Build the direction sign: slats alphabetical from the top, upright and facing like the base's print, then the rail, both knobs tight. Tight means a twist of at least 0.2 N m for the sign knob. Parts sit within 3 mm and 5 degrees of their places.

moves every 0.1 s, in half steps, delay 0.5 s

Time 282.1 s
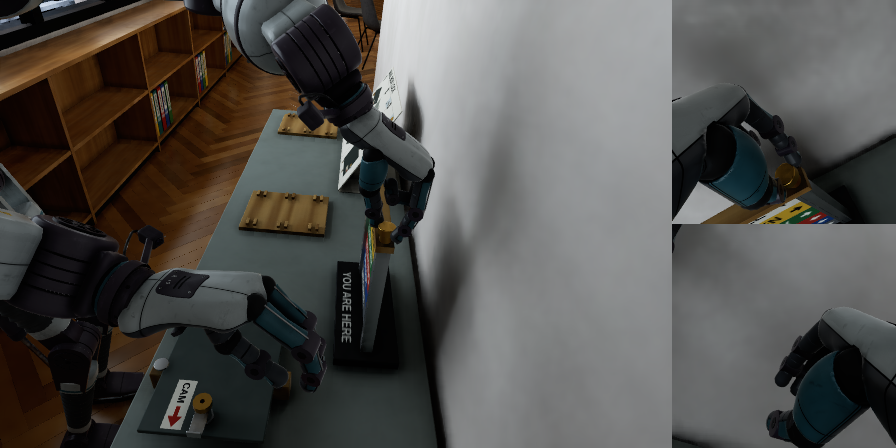C536 R498599319562576483574435480029t521533653i530583654m506583655e373502285 L528591376500600500400500503000t505454653i539428655m509444587e447529480

Lt514505500i487496500
Lt508499499i493502499
Lt504492498i498509498
Lt502488498i500512498
Lt499489498i501511498
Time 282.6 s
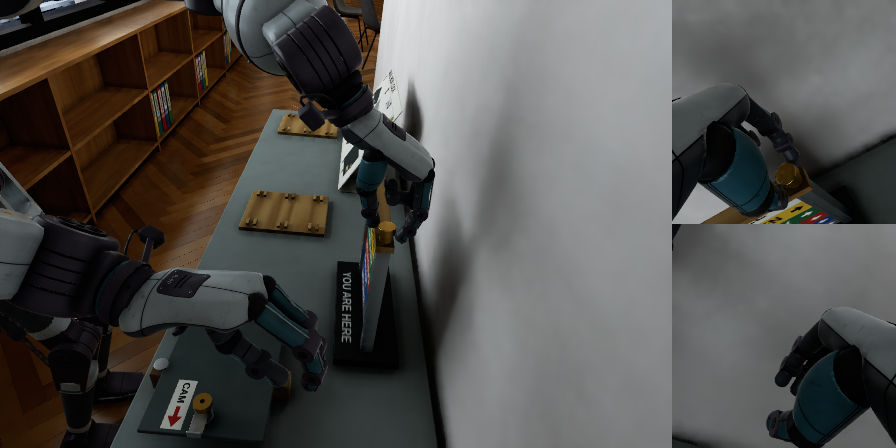C536 R498599320562576483574435480029t521533653i530583654m506583655e373502285 L528591377500600500400500503013t513464653i531418655m509444587e447529480

Lt498490498i502510498
Lt497490498i504511497
Lt496489498i505511497
Lt496488498i506512497
Lt496487498i505513497
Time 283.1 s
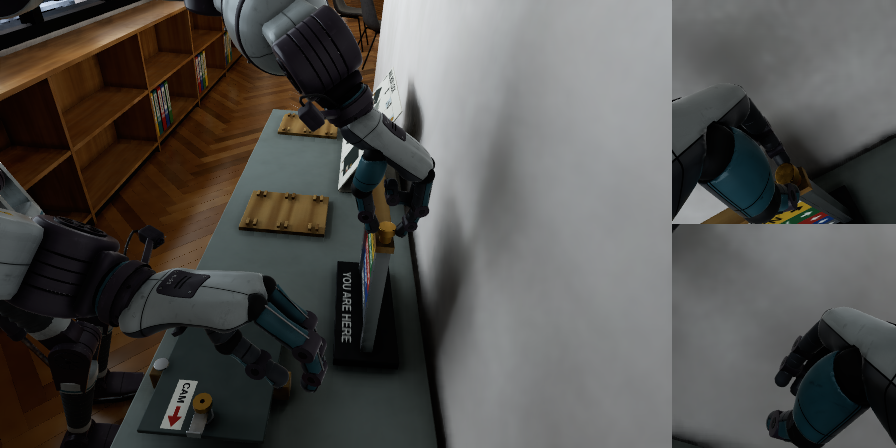C536 R498599320562576483574435480029t521533653i530583654m506583655e373502285 L528591376500600500400500503010t521462653i524421655m509444587e447529480

Lt497486498i504514497
Lt498486499i502514497
Lt500487499i501514497
Lt496498500i503503500
Lt495501500i504500500
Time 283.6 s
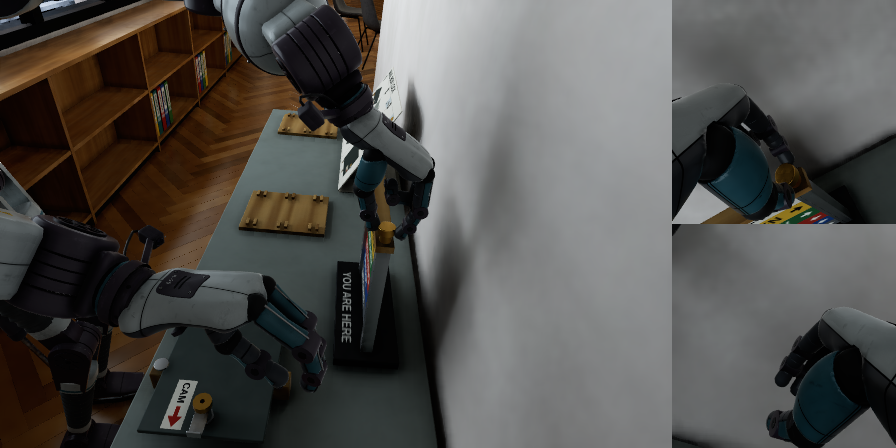C536 R498599320562576483574435480029t521533653i530583654m506583655e373502285 L528591376500600500400500503006t513459653i532423655m509444587e447529480

Lt495503500i503498500
Lt500506500i499495500
Lt508509500i493492500
Lt515510500i487491500
Lt516508500i486494500
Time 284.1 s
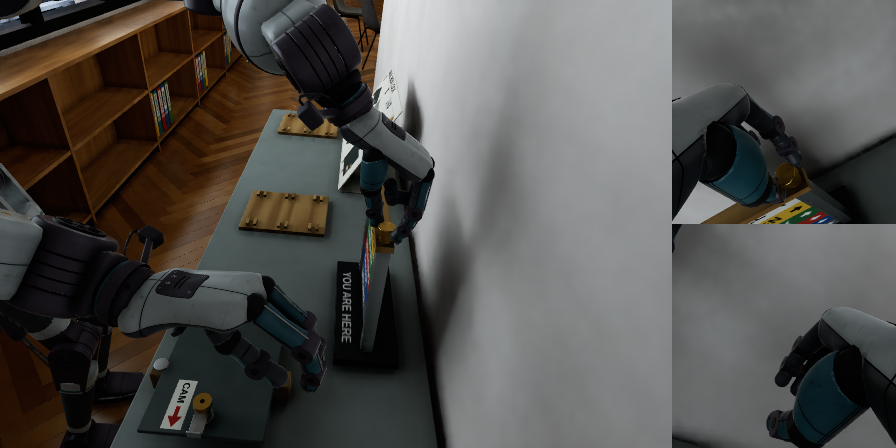C536 R498599319562576483574435480029t521533653i530583654m506583655e373502285 L528591376500600500400500503000t505454653i539428656m509444587e447529480

Lt511501499i490499499
Lt505494499i495507499
Lt502488498i499511498
Lt499489498i501512498
Li502511498
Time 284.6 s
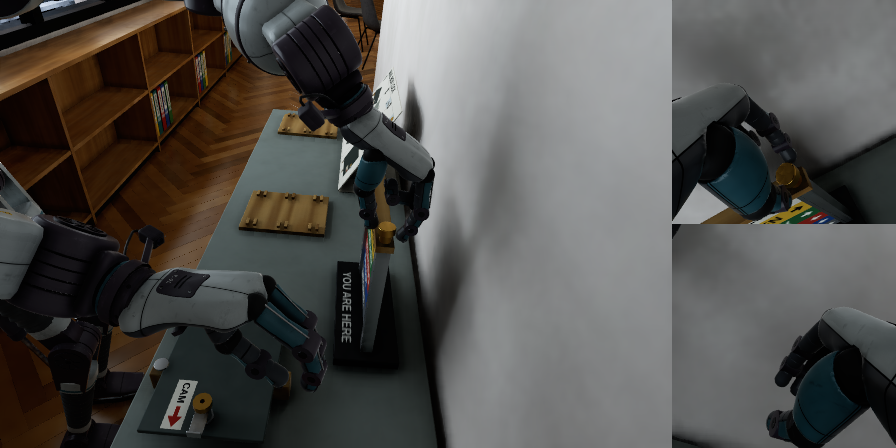C536 R498599320562576483574435480029t521533653i530583654m506583655e373502285 L528591376500600500400500503015t516466653i528417656m509444587e447529480

Lt498490498i504511498
Lt497489498i505511497
Lt495488498i505512497
Lt495487498i505512497
Lt496486498i504513497
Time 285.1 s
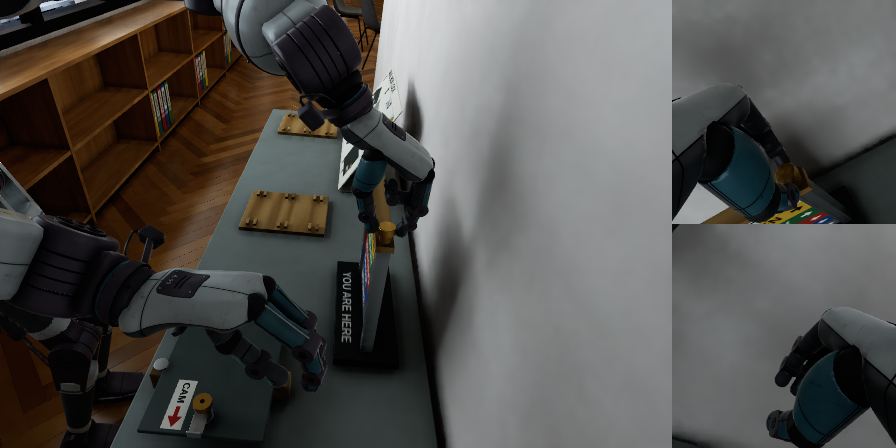C536 R498599320562576483574435480029t521533653i530583654m506583655e373502285 L528591376500600500400500503009t520462653i523421655m509444587e447529480

Lt498486498i504514497
Lt500486499i502514497
Lt496497500i503505499
Lt496500500i503501499
Lt495502499i504499499
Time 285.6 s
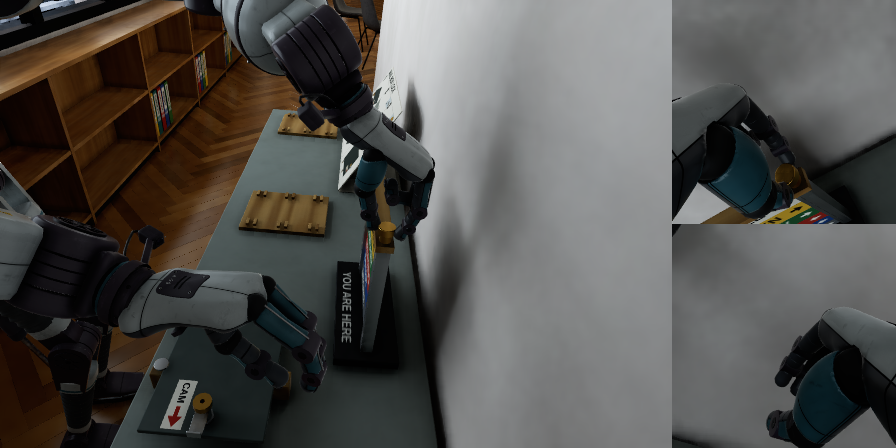C536 R498599319562576483574435480029t521533653i530583654m506583655e373502285 L528591376500600500400500503005t511458653i533423656m509444587e447529480

Lt498504500i502497500
Lt504507500i496493500
Lt512510500i488491500
Lt516509500i484492500
Lt513504500i488497500
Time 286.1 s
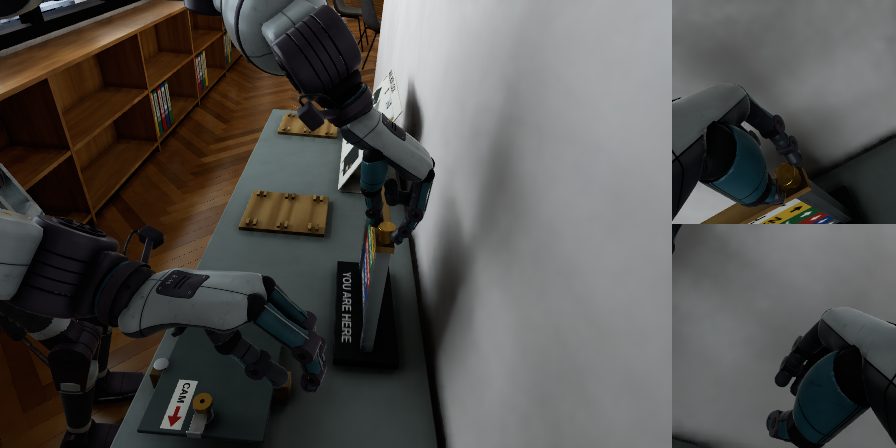C536 R498599319562576483574435480029t521533653i530583654m506583655e373502285 L528591376500600500400500503000t504455653i540427655m509444587e447529480

Lt507497499i494504499
Lt503490498i499510498
Lt502488498i501512498
Lt499490498i501511498
Lt498490498i502511498
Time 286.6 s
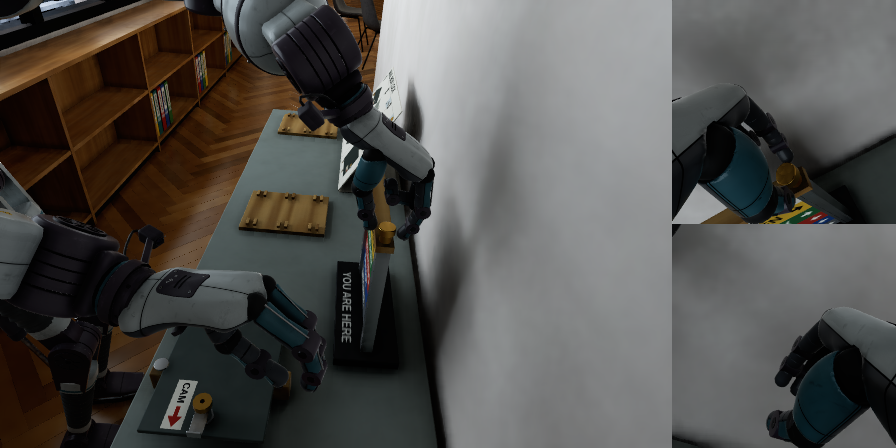C536 R498599320562576483574435480029t521533653i530583654m506583655e373502285 L528591376500600500400500503016t518466653i525416655m509444587e447529480

L500502500t497490498i504511498
Lt496489498i506511497
Lt495487498i506512497
Lt496486498i505513497
Lt497486498i503514497
Lt499486498i502514497
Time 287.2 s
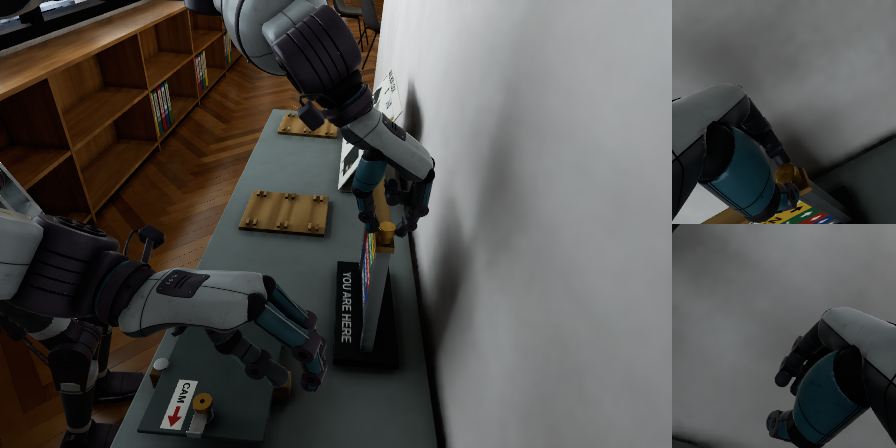C536 R498599320562576483574435480029t521533653i530583654m506583655e373502285 L528591376500600500400500503009t519462653i524421655m509444587e447529480

Li500513497
Lt496499500i503502499
Lt495502500i504499499
Lt496503501i503498500
Lt502506500i499495500
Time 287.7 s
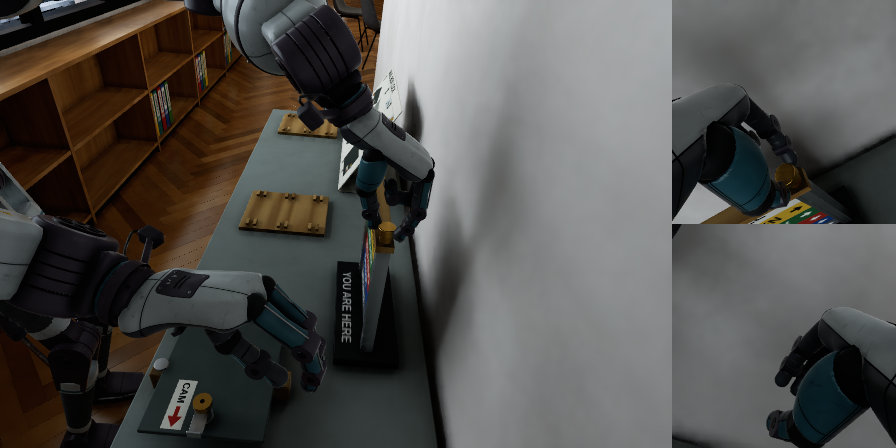C536 R498599319562576483574435480029t521533653i530583654m506583655e373502285 L528591376500600500400500503002t509456653i535425655m509444587e447529480

Lt510509500i492492500
Lt516509499i486491500
Lt515507499i486494500
Lt509500500i491501500
Lt504493499i497508499
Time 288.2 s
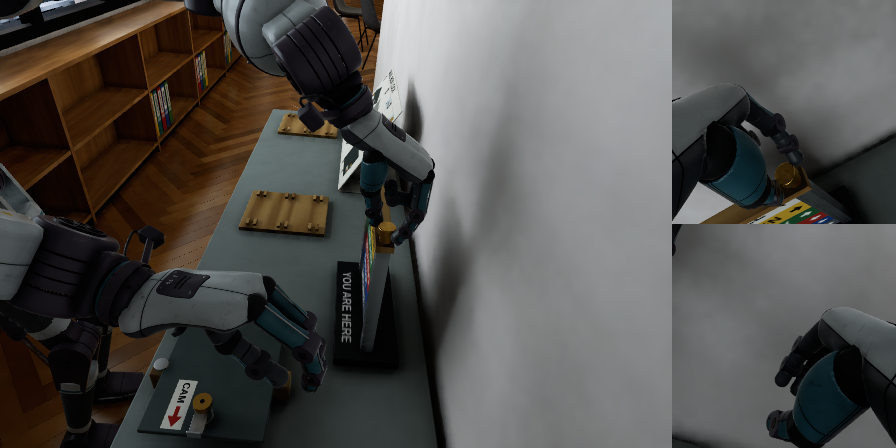C536 R498599320562576483574435480029t521533653i530583654m506583655e373502285 L528591377500600500400500503002t502457653i541426655m509444587e447529480

Lt502488498i500512498
Lt499489498i501511498
Lt498490498i502510498
Lt497490498i503511498
Lt497489498i505511497
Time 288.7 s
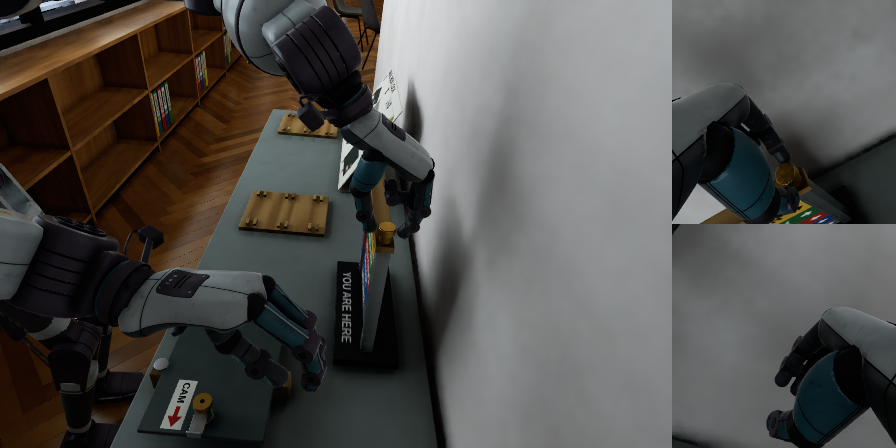C536 R498599320562576483574435480029t521533653i530583654m506583655e373502285 L528591376500600500400500503013t521465653i524418655m509444587e447529480

Lt496488498i506512497
Lt496487498i506513497
Lt496486498i504513497
Lt498486498i503514497
Lt500486499i501514497
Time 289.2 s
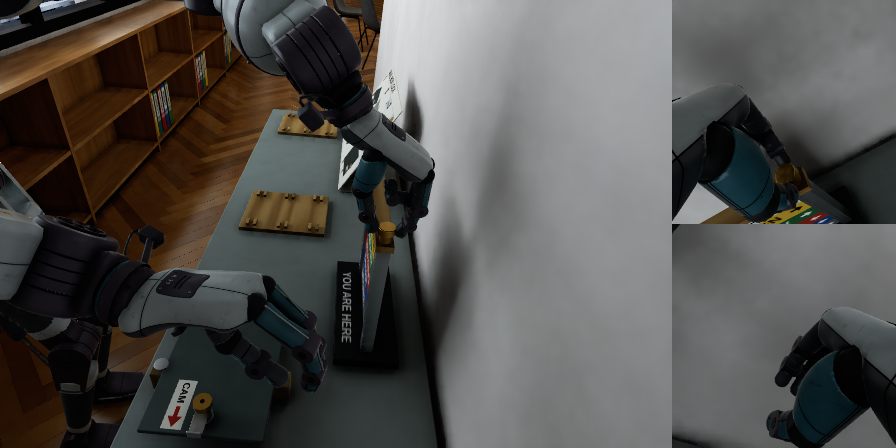C536 R498599319562576483574435480029t521533653i530583654m506583655e373502285 L528591376500600500400500503009t518462653i525421655m509444587e447529480

Lt496497500i502504500
Lt496501500i503500500
Lt495503500i503498500
Lt499505500i501496499
Lt506508500i494493499
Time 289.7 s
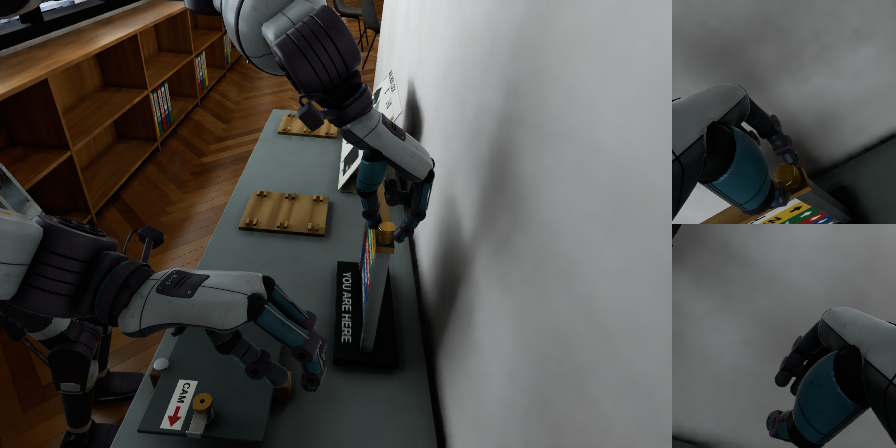C536 R498599319562576483574435480029t521533653i530583654m506583655e373502285 L528591376500600500400500503000t508456653i537426655m509444587e447529480

Lt514509500i488491500
Lt516508500i485493500
Lt511503499i489498500
Lt506496499i495505499
Lt503490498i499511498
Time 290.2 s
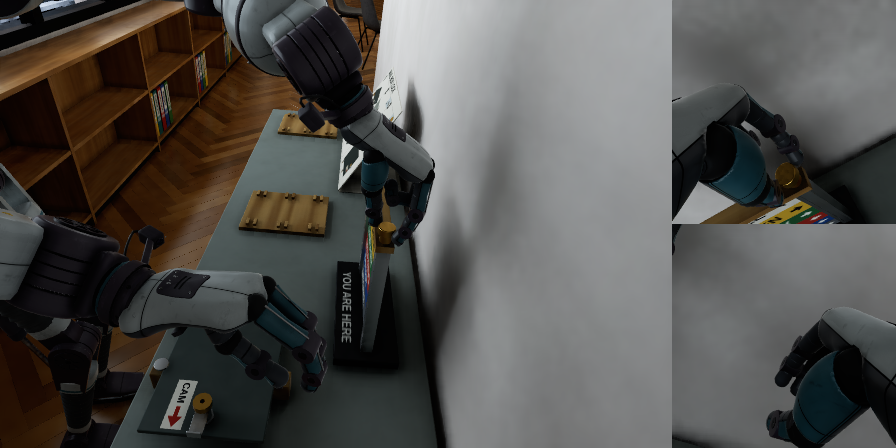C536 R498599320562576483574435480029t521533653i530583654m506583655e373502285 L528591377500600500400500503003t503458653i540425655m509444587e447529480

Lt502488498i501512498
Lt499490498
Lt498490498i503510498
Lt496489498i504511497
Lt496488498i506512497
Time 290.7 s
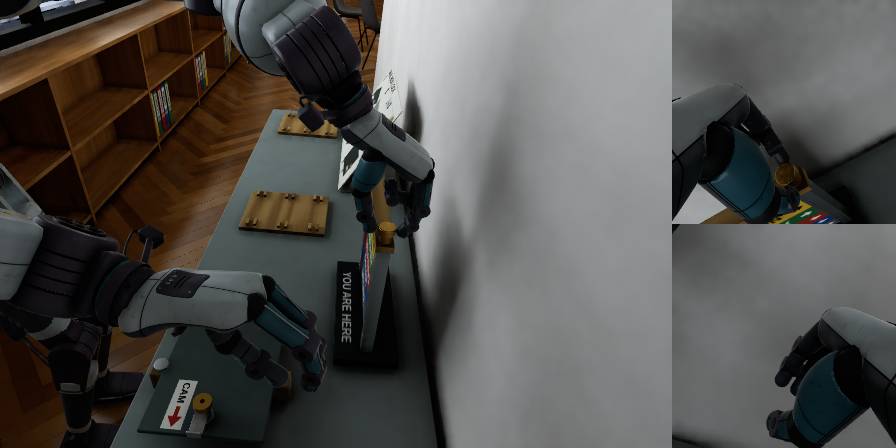C536 R498599320562576483574435480029t521533653i530583654m506583655e373502285 L528591376500600500400500503011t521464653i524420655m509444587e447529480

Lt496487498i506512497
Lt496486498i505513497
Lt497486498i503514497
Lt499487498i502514497
Lt501488499i500513497
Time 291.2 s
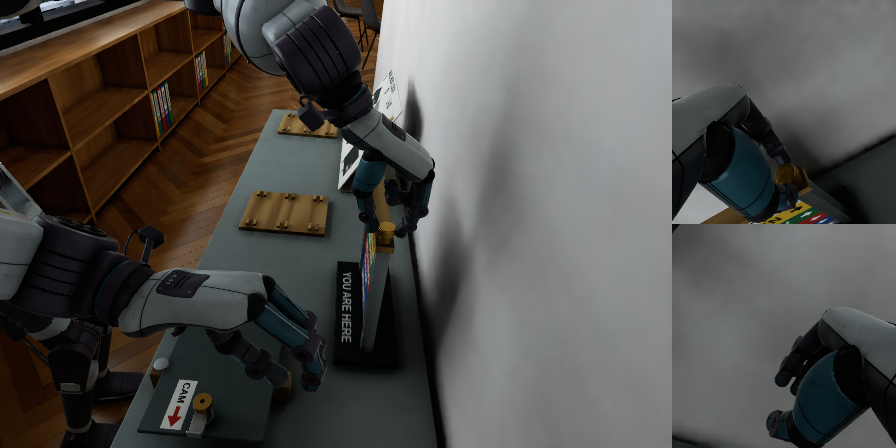C536 R498599320562576483574435480029t521533653i530583654m506583655e373502285 L528591376500600500400500503009t517461653i526421655m509444587e447529480

Lt496499500i503502499
Lt495502500i504499500
Lt497504500i503497500
Lt503507500i497494500
Lt511510500i490491500
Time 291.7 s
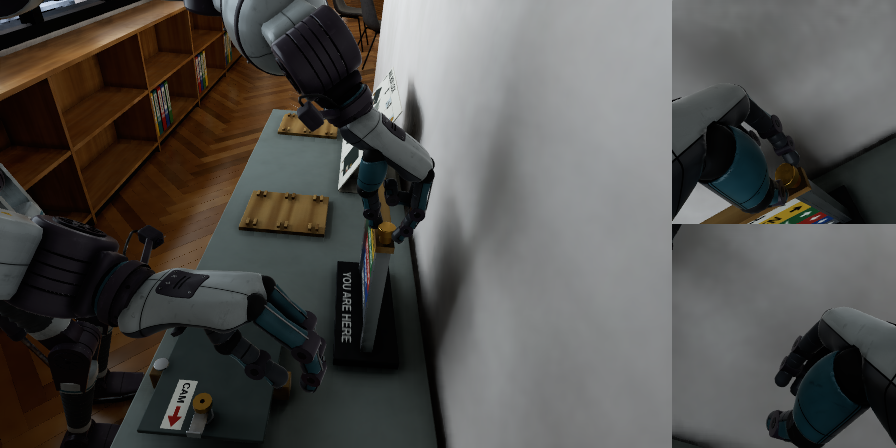C536 R498599319562576483574435480029t521533653i530583654m506583655e373502285 L528591376500600500400500503000t507455653i537427655m509444587e447529480

Lt516509500i485492500
Lt514505500i487496500
Lt508499499i493502499
Lt504492499i498509499
Lt502488498i500512498
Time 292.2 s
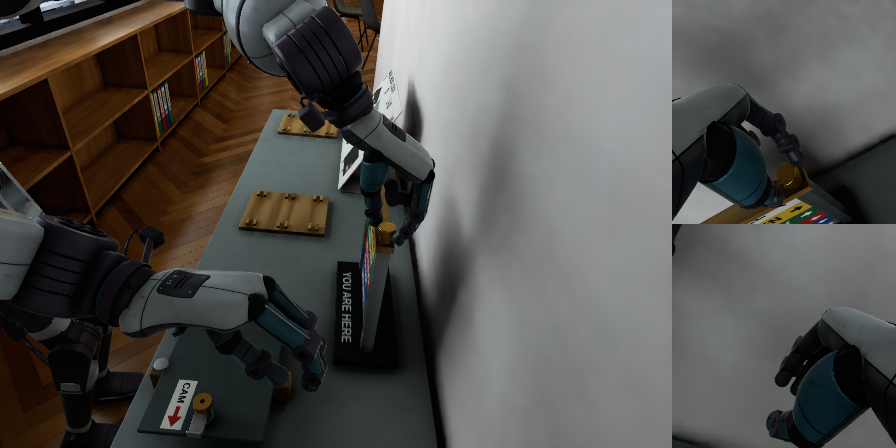C536 R498599320562576483574435480029t521533653i530583654m506583655e373502285 L528591377500600500400500503005t505459653i539423655m509444587e447529480

Lt499489498i501511498
Lt498490498i502510498
Lt497490498i504511498
Lt496489498i505511497
Lt495488498i505512497
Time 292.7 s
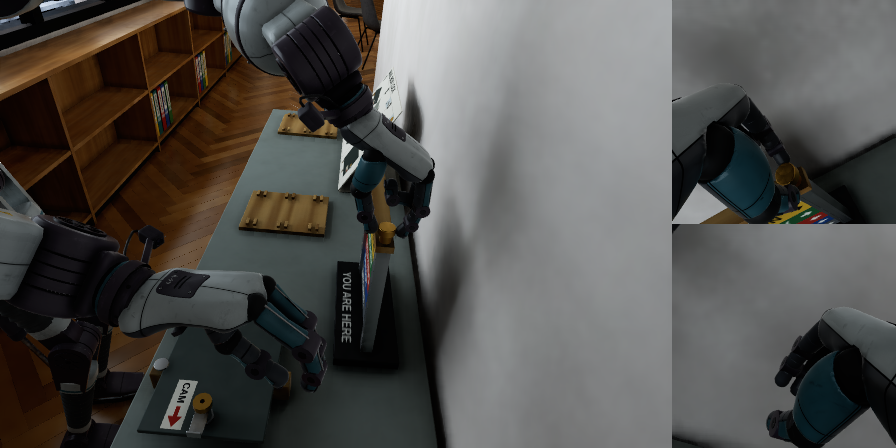C536 R498599320562576483574435480029t521533653i530583654m506583655e373502285 L528591376500600500400500503010t521463653i524421655m509444587e447529480

Lt495487498i505513497
Lt496486498i504514497
Lt498486498i503514497
Lt501487499i501514497
Lt497498500i503503499
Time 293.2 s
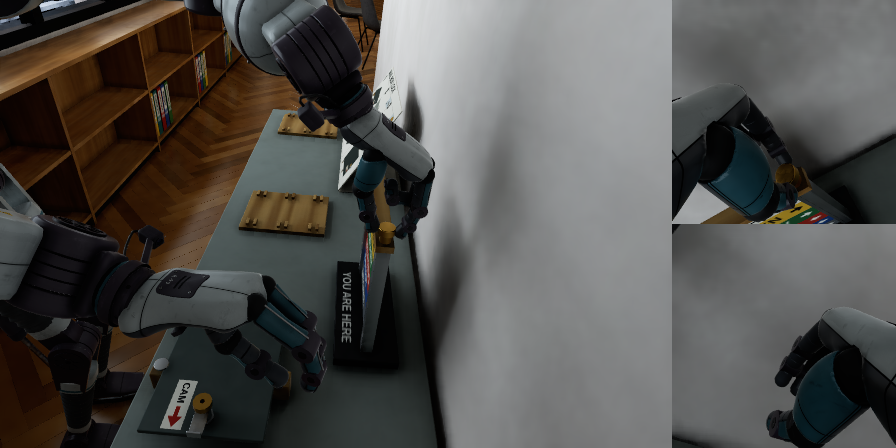C536 R498599319562576483574435480029t521533653i530583654m506583655e373502285 L528591376500600500400500503009t517461653i527421656m509444587e447529480

Lt495501500i504500499
Lt495503500i503498500
Lt500505500i500495500
L500500500t508508500i493492500
Lt515510500i487491500
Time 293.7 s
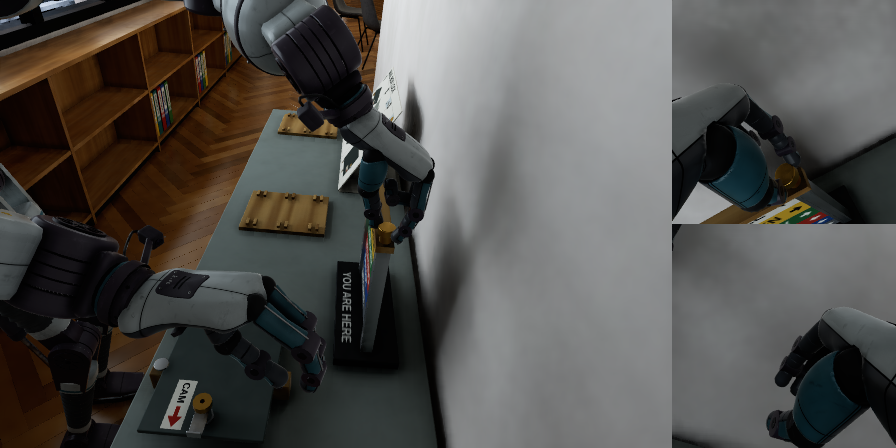C536 R498599319562576483574435480029t521533653i530583654m506583655e373502285 L528591376500600500400500503000t506454653i538428656m509444587e447529480

Lt515508500i485493500
Lt511502499i490499499
Lt505494499i495507499
Lt503489498i500512498
Lt499489498i501512498
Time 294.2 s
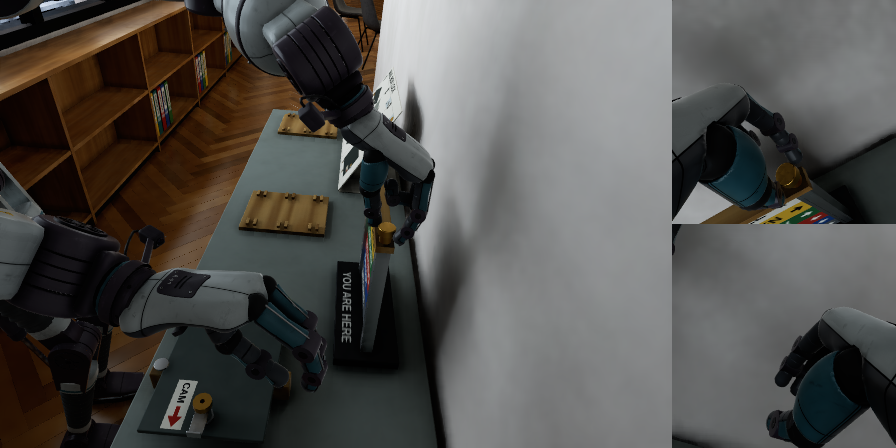C536 R498599320562576483574435480029t521533653i530583654m506583655e373502285 L528591377500600500400500503008t508461653i536421655m509444587e447529480

Li502510498
Lt498489498i503510498
Lt497489498i505511498
Lt496488498i506512497
Lt495487498i505513497
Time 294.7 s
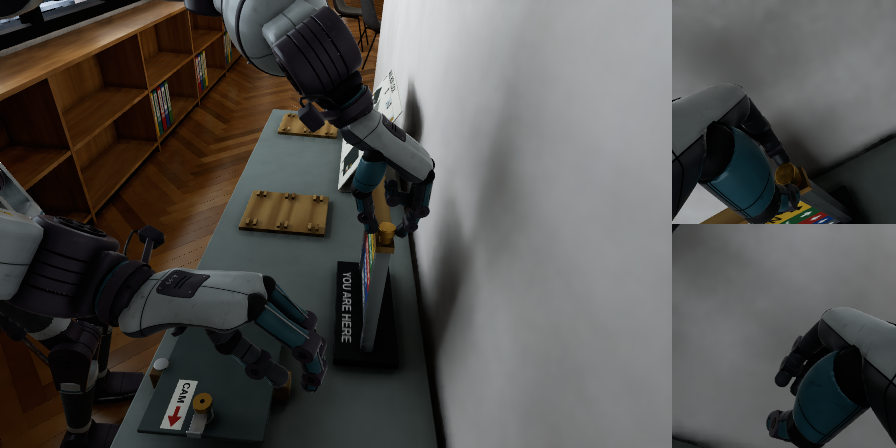C536 R498599320562576483574435480029t521533653i530583654m506583655e373502285 L528591376500600500400500503010t521463653i524421655m509444587e447529480

Lt496486498i504513497
Lt498486498i503514497
Lt500486499
Lt496496500i503504500
Lt495499500i503501500
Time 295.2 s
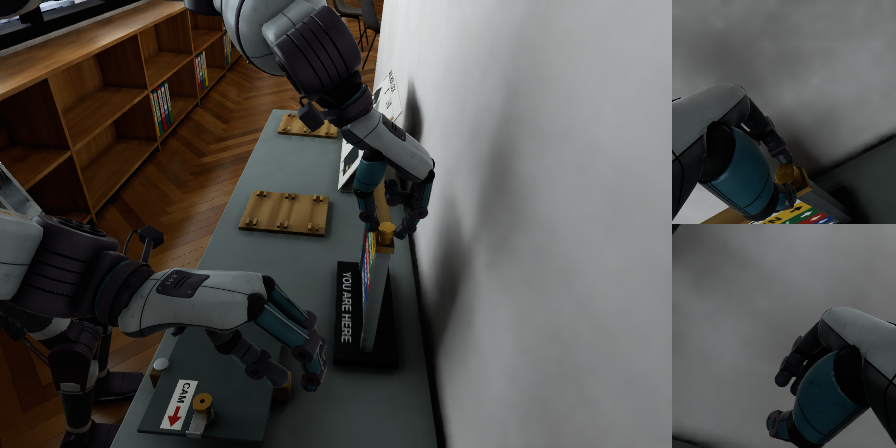C536 R498599320562576483574435480029t521533653i530583654m506583655e373502285 L528591376500600500400500503008t516461653i529422656m509444587e447529480

Lt495502499i505499499
Lt498504500i502498499
Lt505508500i496494500
Lt512510500i488491500
Lt516509500i484492500
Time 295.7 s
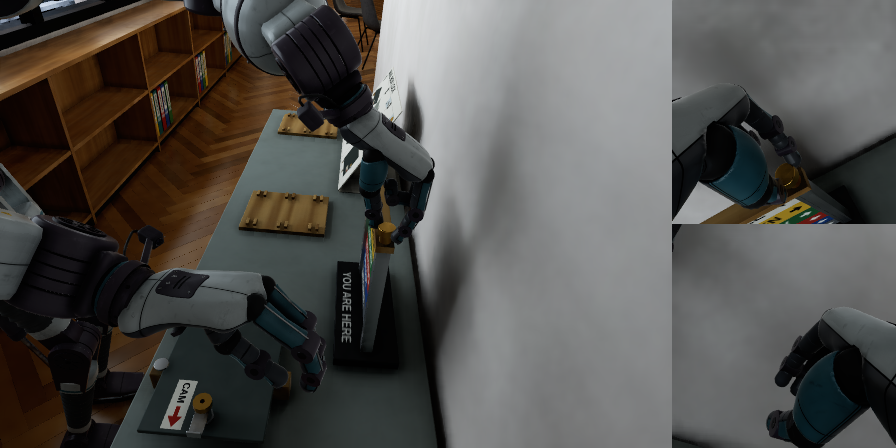C536 R498599319562576483574435480029t521533653i530583654m506583655e373502285 L528591376500600500400500503000t505455653i538427656m509444587e447529480

Lt513504500i488497500
Lt507497499i494504499
Lt503490498i499510498
Lt502488498i501512498
Lt499489498
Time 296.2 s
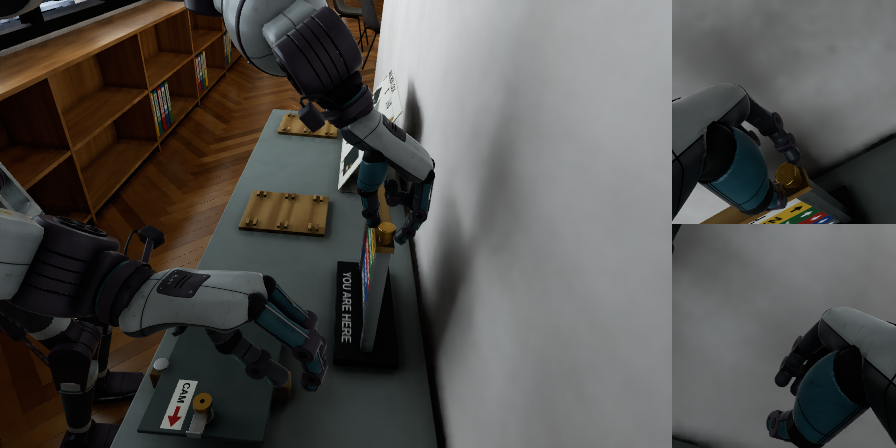C536 R498599320562576483574435480029t521533653i530583654m506583655e373502285 L528591377500600500400500503009t508462653i536421655m509444587e447529480

Lt498490498i502510498
Lt497489498i504511498
Lt496489498i505511497
Lt496487498i506512497
Lt496486498i505513497
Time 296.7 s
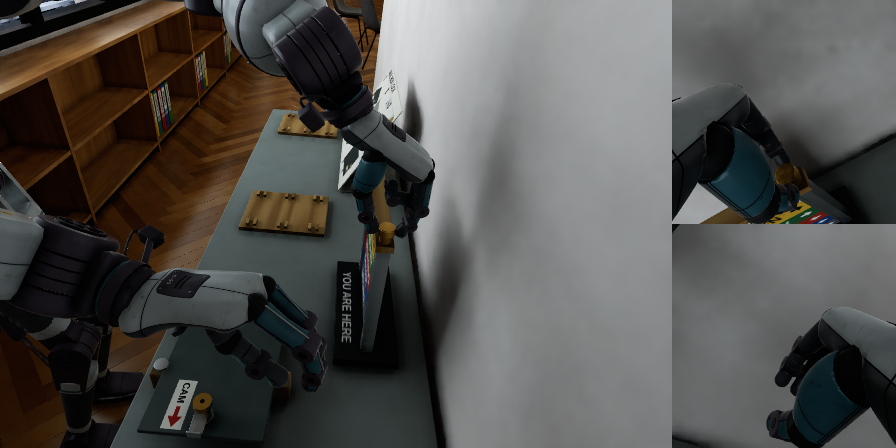C536 R498599320562576483574435480029t521533653i530583654m506583655e373502285 L528591376500600500400500503010t521462653i524421655m509444587e447529480

Lt497486498i504514497
Lt498486498i502514497
Li500513497
Lt496498500i503502499
Lt495502500i504499499
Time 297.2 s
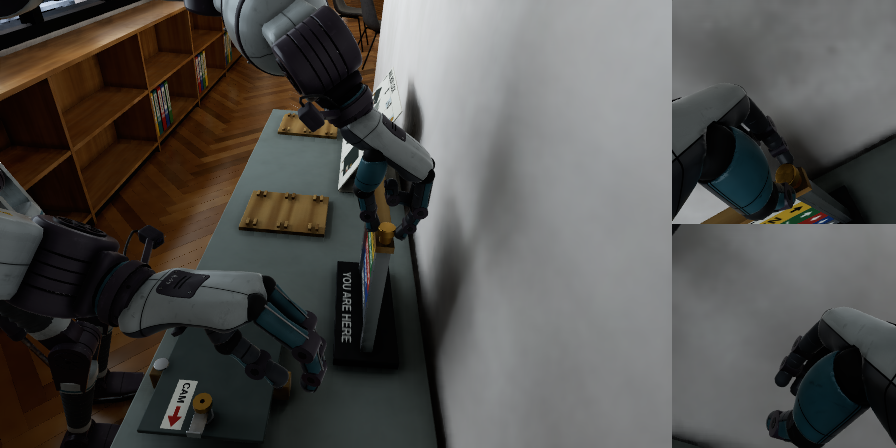C536 R498599320562576483574435480029t521533653i530583654m506583655e373502285 L528591376500600500400500503007t515461653i529422655m509444587e447529480

Lt496503500
Lt502506500i499495500
Lt509509500i492492500
Lt515509500i486491500
Lt515507500i486494500
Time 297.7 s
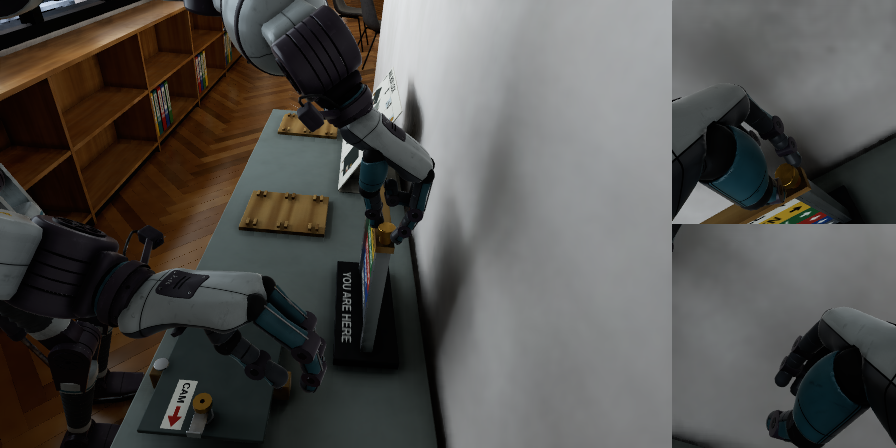C536 R498599319562576483574435480029t521533653i530583654m506583655e373502285 L528591376500600500400500503000t505455653i539427655m509444587e447529480

Lt509500500i491501500
Lt505493499i497508499
Lt502488498i500512498
Lt499489498i501511498
Li502510498
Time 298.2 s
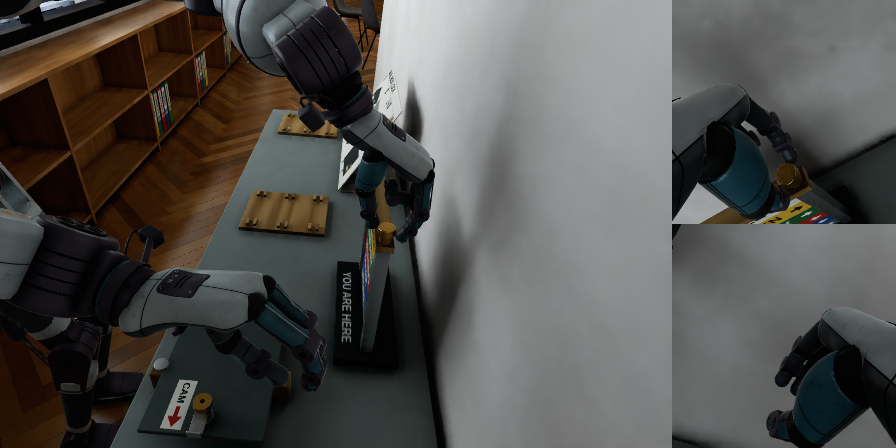C536 R498599320562576483574435480029t521533653i530583654m506583655e373502285 L528591377500600500400500503013t514464653i530418655m509444587e447529480

Lt498490498i504510498
Lt497489497i505511497
Lt496488497i506512497
Lt495487498i505513497
Lt496486498i504513497
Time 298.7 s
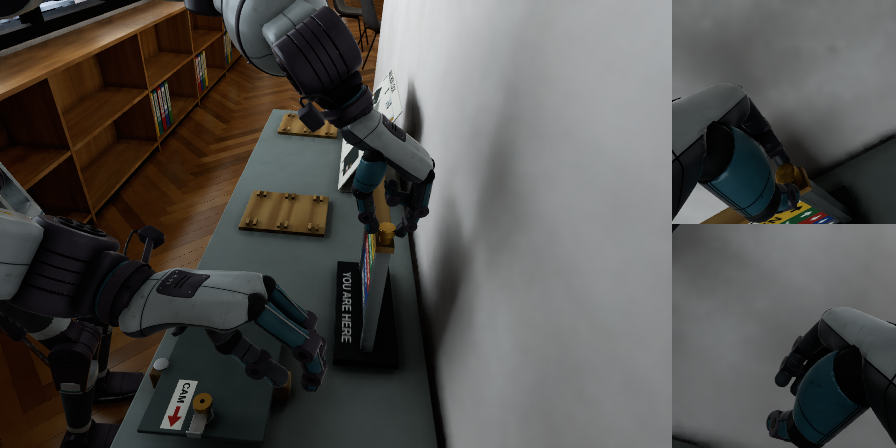C536 R498599320562576483574435480029t521533653i530583654m506583655e373502285 L528591376500600500400500503009t520462653i523421655m509444587e447529480

Lt498486498i503513497
Lt500486499i501513497
Lt496497500i503504500
L501502502t495500500i503500500
Lt495502500i504499500
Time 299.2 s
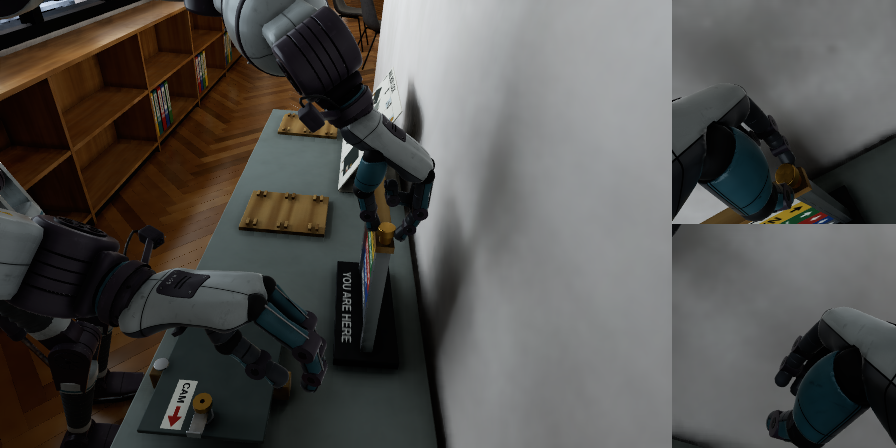C536 R498599319562576483574435480029t521533653i530583654m506583655e373502285 L528591376500600500400500503005t512459653i533424655m509444587e447529480

Lt499504500i501496499
Lt506508500i494493500
Lt513510500i487491500
Lt516509500i485493500
Lt512503500i489498500
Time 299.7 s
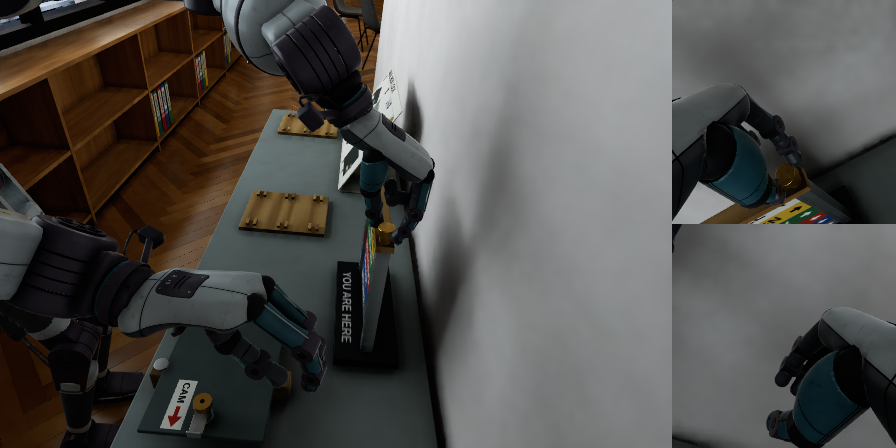C536 R498599319562576483574435480029t521533653i530583654m506583655e373502285 L528591376500600500400500503000t503455653i540427655m509444587e447529480

Lt507495499i495505499
Lt503489498i499511498
Lt502488498i501512498
Lt499490498i502511498
Lt498490498i503511498
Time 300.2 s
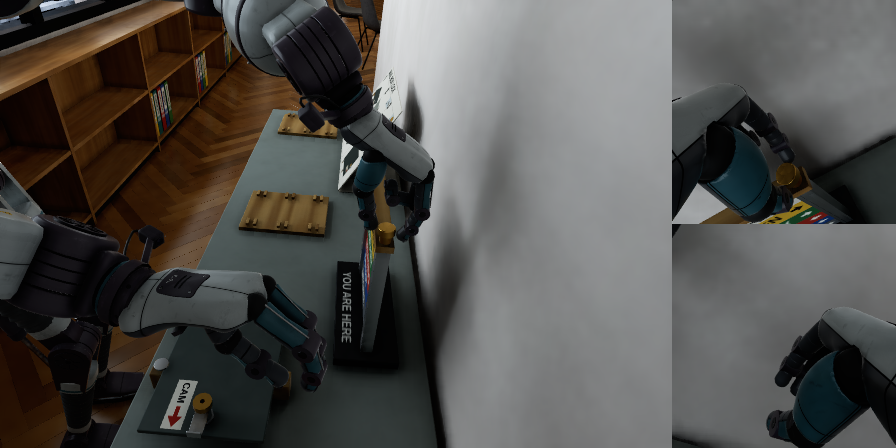C536 R498599320562576483574435480029t521533653i530583654m506583655e373502285 L528591377500600500400500503015t517466653i527417655m509444587e447529480

Lt496489497i504511497
Lt495488498i505511497
Lt495487498i505512497
Lt496486498i505513497
Lt498486498i504514497
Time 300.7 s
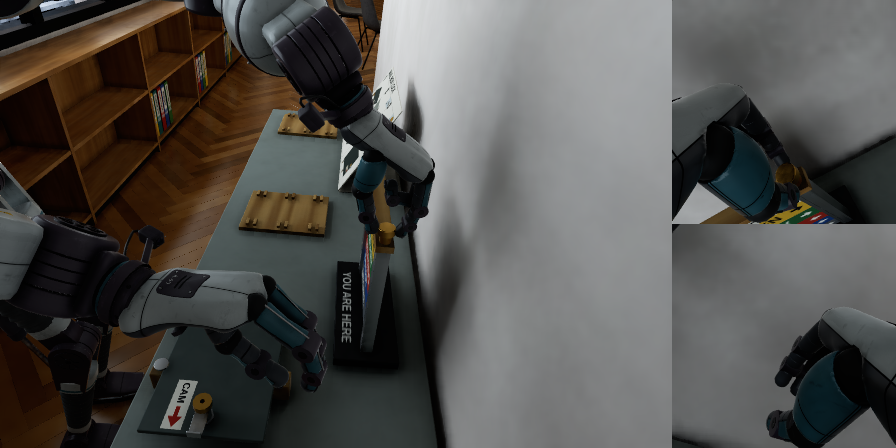C536 R498599320562576483574435480029t521533653i530583654m506583655e373502285 L528591376500600500400500503009t520462653i524421655m509444587e447529480

Lt499486498i502514497
Li500513497
Lt496499500i504502499
Lt495502500i505499499
Lt497504500i503497499
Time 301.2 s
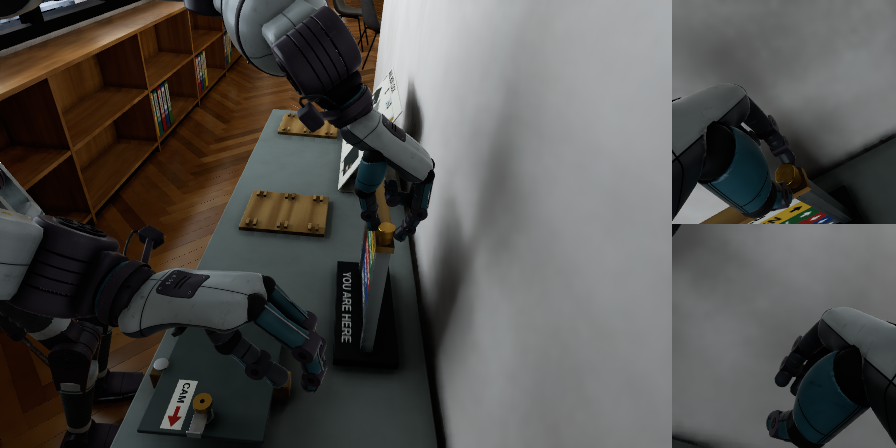C536 R498599319562576483574435480029t521533653i530583654m506583655e373502285 L528591376500600500400500503004t510458653i533424655m509444587e447529480

Lt502507500i497494500
Lt510509500i489491500
Lt516509500i485492500
Lt514505500i487496500
Lt508499500i493502500
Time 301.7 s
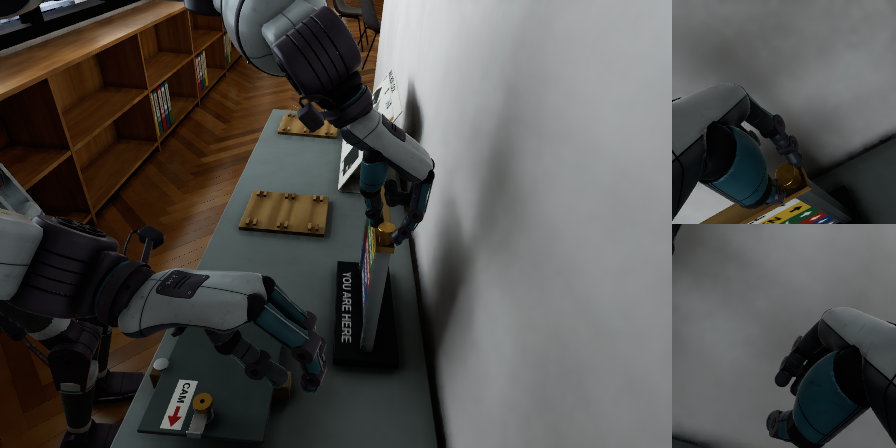C536 R498599320562576483574435480029t521533653i530583654m506583655e373502285 L528591377500600500400500503000t503456653i541427655m509444587e447529480

Lt504492499i498509499
Lt502488498i500512498
Lt499489498i501511498
Li502510498
Lt498489498i504511498
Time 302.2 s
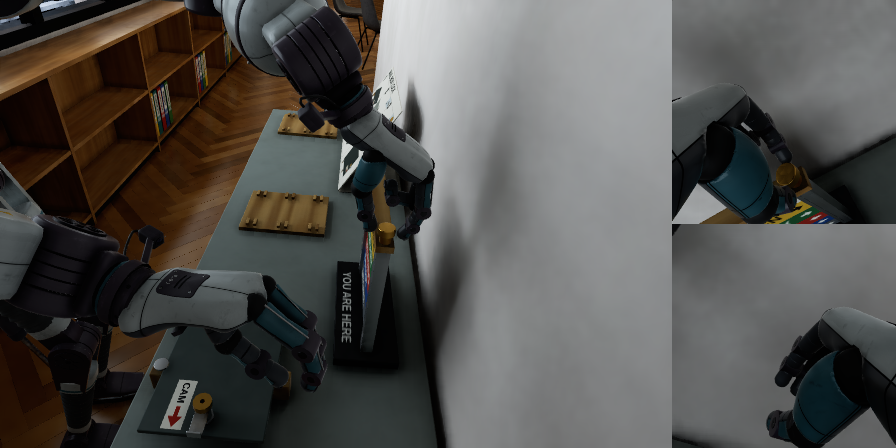C536 R498599320562576483574435480029t521533653i530583654m506583655e373502285 L528591376500600500400500503015t519466653i525417655m509444587e447529480

Lt496489497i505511497
L500502500t496488497i506512497
Lt495487498i505513497
Lt497486498i505513497
Lt498486499i503514497
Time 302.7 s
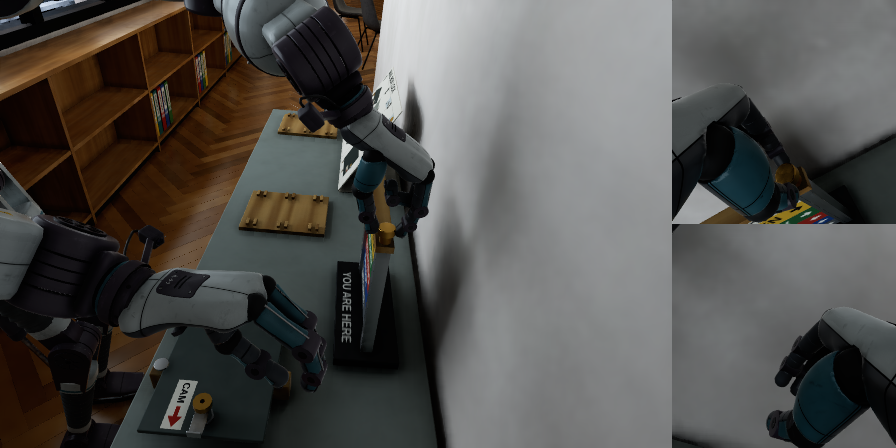C536 R498599320562576483574435480029t521533653i530583654m506583655e373502285 L528591376500600500400500503009t519462653i524421655m509444587e447529480

Lt500486499
Lt496498500i502503500
Lt496501500i504500500
Lt496503500i504499500
Lt500505500i500496500
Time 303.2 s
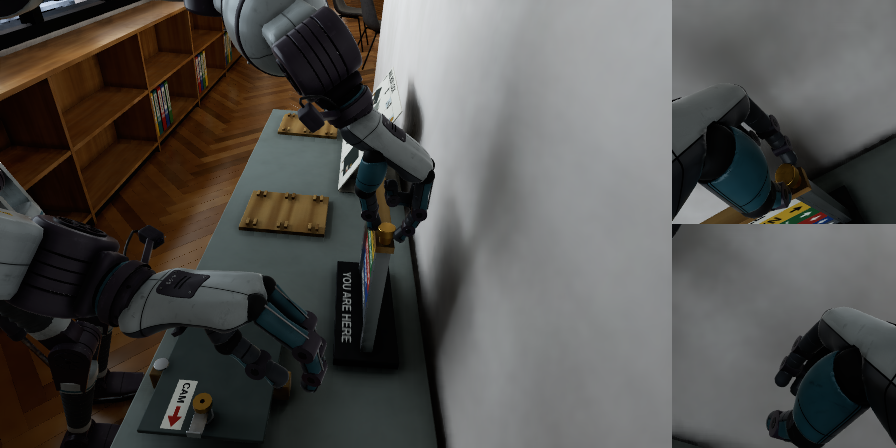C536 R498599319562576483574435480029t521533653i530583654m506583655e373502285 L528591376500600500400500503003t509457653i535425655m509444587e447529480

Lt507509500i492492500
Lt514510500i486491500
Lt515508500i485493500
Lt511502499i491499499
Lt506494499i496506499
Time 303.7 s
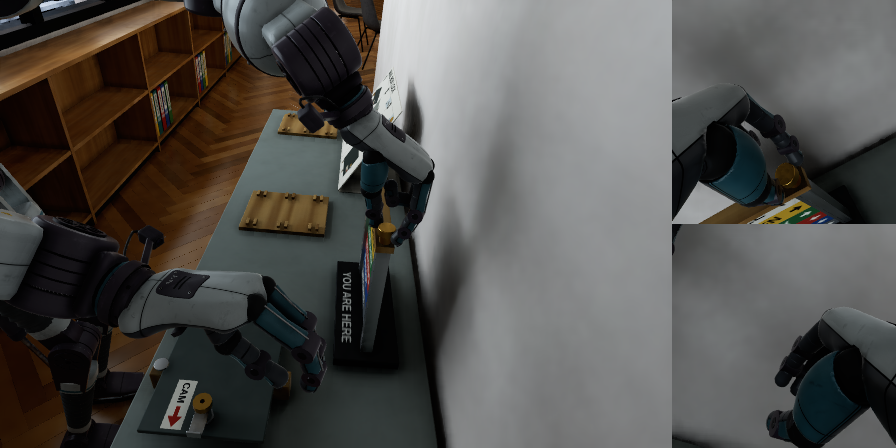C536 R498599320562576483574435480029t521533653i530583654m506583655e373502285 L528592376500600500400500503001t502456653i541427655m509444587e447529480

Lt503489498i500511498
Lt499488498i501512498
Li502511498
Lt498490498i503511498
Lt497489498i505511497
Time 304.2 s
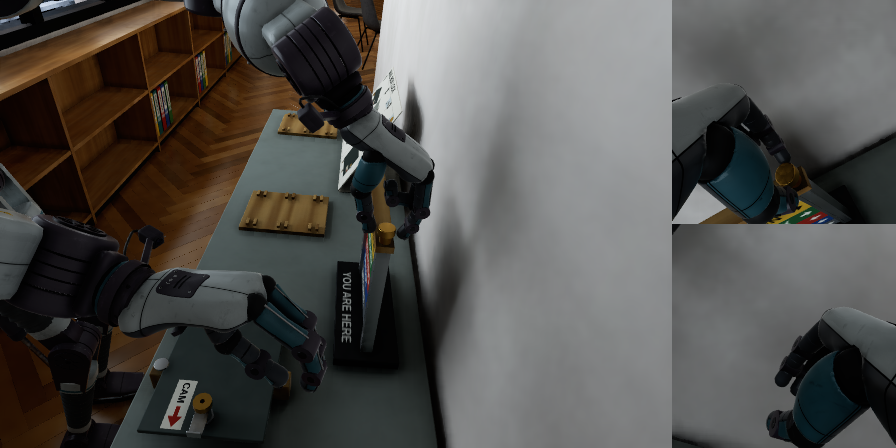C536 R498599320562576483574435480029t521533653i530583654m506583655e373502285 L528591376500600500400500503014t520465653i524418655m509444587e447529480

Lt495488498i505512497
Lt495487498i505513497
Lt496486498i504513497
Lt498486498i503514497
Lt500486499i502514497
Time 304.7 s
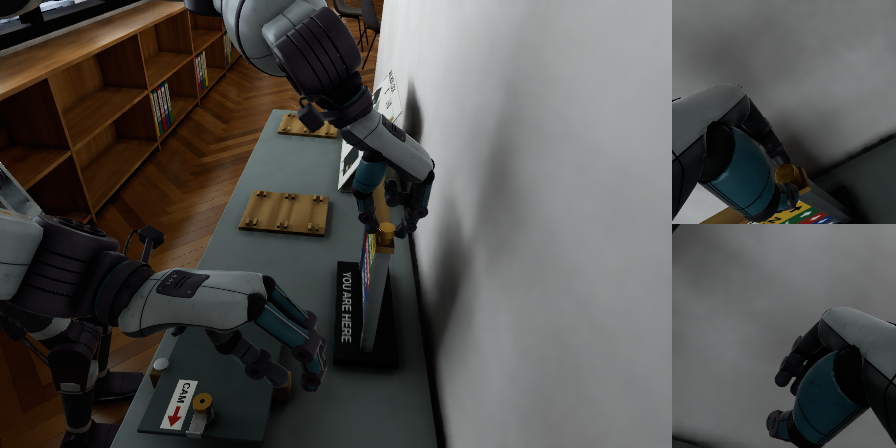C536 R498599320562576483574435480029t521533653i530583654m506583655e373502285 L528591376500600500400500503009t519462653i525421656m509444587e447529480

Lt496497500i503504499
Lt496500500i504501499
Lt495502499i504499499
Lt498504500i502497500
Lt504507500i495493500
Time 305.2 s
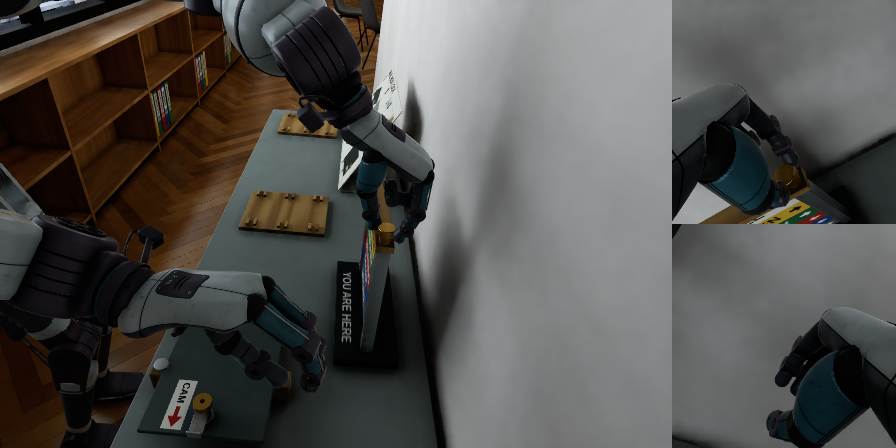C536 R498599319562576483574435480029t521533653i530583654m506583655e373502285 L528591376500600500400500503001t508456653i536426656m509444587e446529480

Lt512510500i488491500
Lt516509500i485492500
Lt513504500i488497500
Lt507497499i494504499
Lt504490498i499510498
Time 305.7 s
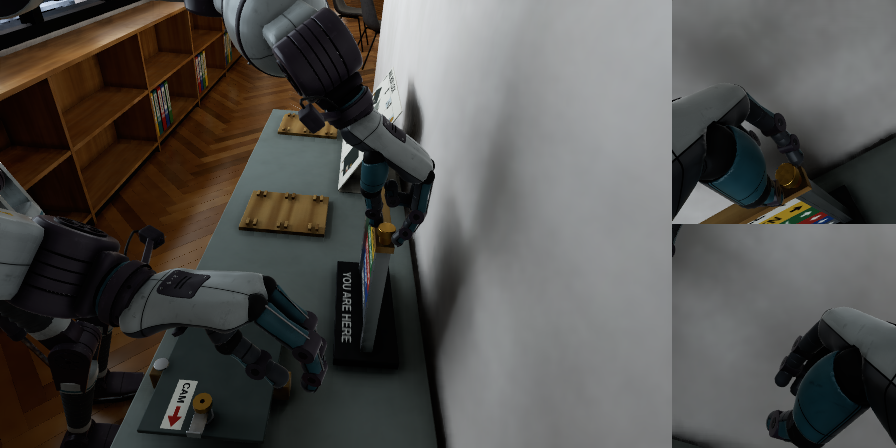C536 R498599320562576483574435480029t521533653i530583654m506583655e373502285 L528591377500600500400500503001t502456653i541426655m509444587e447529480

Lt502488498i501512498
Lt499490498i501511498
Lt498490498i502510498
Lt497489498i504511498
Lt496488498i505511498
